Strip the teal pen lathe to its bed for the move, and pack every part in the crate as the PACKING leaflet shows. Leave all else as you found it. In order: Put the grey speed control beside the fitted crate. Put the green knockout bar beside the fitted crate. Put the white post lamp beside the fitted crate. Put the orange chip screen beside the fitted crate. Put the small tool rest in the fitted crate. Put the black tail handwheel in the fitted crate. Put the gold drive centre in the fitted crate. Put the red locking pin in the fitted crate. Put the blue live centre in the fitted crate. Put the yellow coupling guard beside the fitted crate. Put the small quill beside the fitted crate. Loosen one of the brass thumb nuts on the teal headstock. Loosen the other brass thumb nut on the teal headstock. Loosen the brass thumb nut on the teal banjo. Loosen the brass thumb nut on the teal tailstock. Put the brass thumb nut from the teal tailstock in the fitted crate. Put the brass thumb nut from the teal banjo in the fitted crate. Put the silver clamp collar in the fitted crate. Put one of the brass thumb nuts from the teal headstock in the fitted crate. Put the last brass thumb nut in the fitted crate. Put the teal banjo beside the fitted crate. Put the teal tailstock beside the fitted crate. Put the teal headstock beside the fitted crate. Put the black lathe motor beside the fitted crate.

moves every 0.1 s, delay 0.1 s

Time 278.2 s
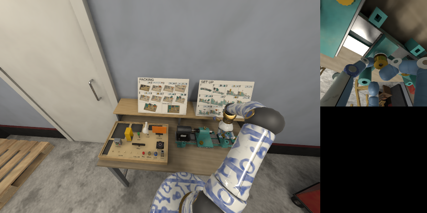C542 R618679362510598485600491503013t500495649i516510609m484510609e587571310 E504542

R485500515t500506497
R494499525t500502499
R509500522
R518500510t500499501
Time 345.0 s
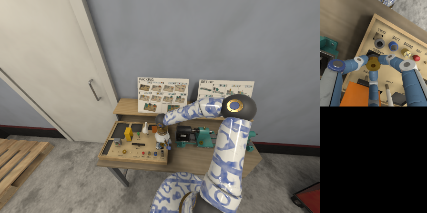C542 R499674342501600500401501511022t500480646i517509646m484509646e560564318 E504542

R444509496500496500500e458516523
R444510496500496500500e457518520
R443509496501496501500e456519517
R444509496501496501500e456521514
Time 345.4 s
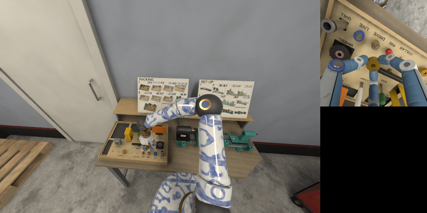C542 R478678341502600499400502505022t500480646i517509646m484509646e546570326 E504542

R445509496500496500500e456522511
R448509497500496500500e457522508
R454509497501496501500e463520504
R470511498
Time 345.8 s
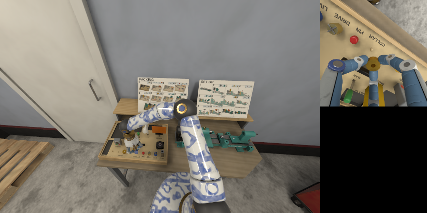C542 R455682339502600500400502499022t500480646i517509646m484509646e527579330 E504542

R485512499
R495507500
hold
hold
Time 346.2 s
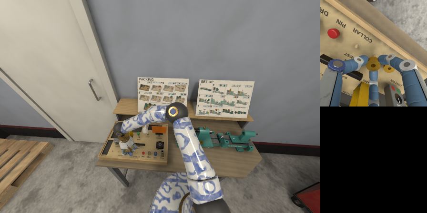C542 R449686339501600500400501498022t500480646i517509646m484509646e519584331 E504542

hold
R499504500499499500500
R499507499498498499500
R499505499
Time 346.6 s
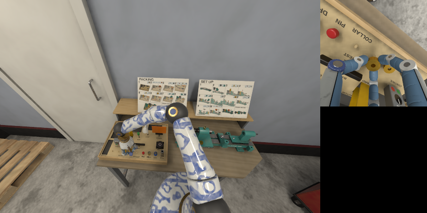C542 R448687339501600499400501497022t500480646i517509646m484509646e519585331 E504542

R500502499
hold
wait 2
R500500500
R500502500
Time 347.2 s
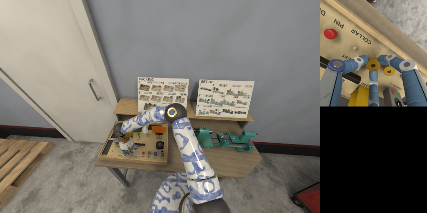C542 R448688338502600499400502496022t500480646i517509646m484509646e518586332 E504542

R500503500
R500503500
R500503499
R500502499
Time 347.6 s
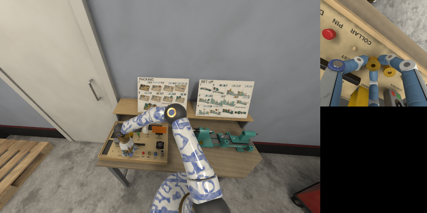C542 R448689338502600499400502496022t500480646i517509646m484509646e518587332 E504542

hold
hold
R500504500
R500507500
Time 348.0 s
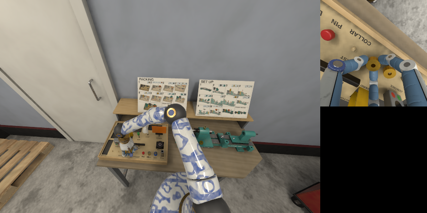C542 R448690338502600499400502496022t500480646i517509646m484509646e518587332 E504542

R500505500
hold
hold
Rt500505498i494496497m505497498
Rt500501500i499500500m501500500
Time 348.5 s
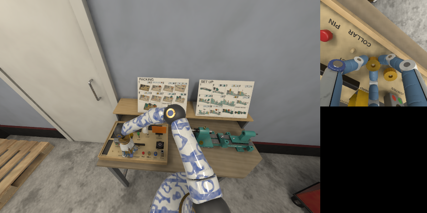C542 R448691338502600499400502496025t500479647i518510647m483510646e517588332 E504542

Rt500499500i501500500m499501500
Rt500498500i501500500m499501500
Rt500498500i502501500m498501500
Rt500497500i502501500m498501500
Ri503502500m497501500
Ri503502500m497502500
Rt500499500
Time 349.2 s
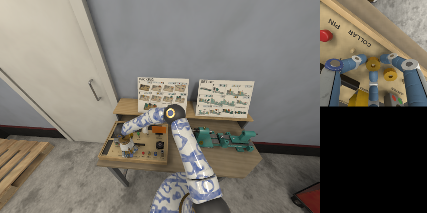C542 R448692338502600499400502496031t500475647i520511647m480511646e517588332 E504542

Rt500499500m498501500
Ri501501500
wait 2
R500489499
R500478495
